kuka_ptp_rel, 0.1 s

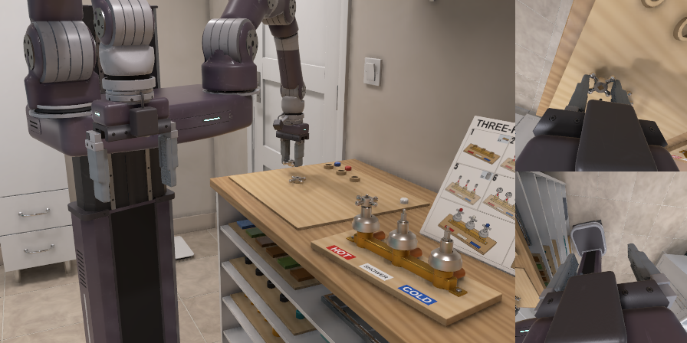R joints 4 0 38 110 0 32 -3, 356 -205 261, 0 0 -100, 0 -100 0, 94. L joints 117 51 34 73 0 22 -20, -129 565 52, 0 0 -100, 99 11 0, 42. Torso joints 860. Base. Camera 1013 -526 491, -74 61 -29, 64 77 -1

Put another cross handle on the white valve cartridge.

R: PTP_REL {A1 -0.06, A2 -0.03, A3 -0.01, A4 0.02, A5 -0.02, A6 0.02, A7 0.08}
L: PTP_REL {A1 -1.70, A2 -3.89, A3 1.58, A4 3.87, A5 -0.01, A6 -1.65, A7 2.62}
L: GRIP(32.8)
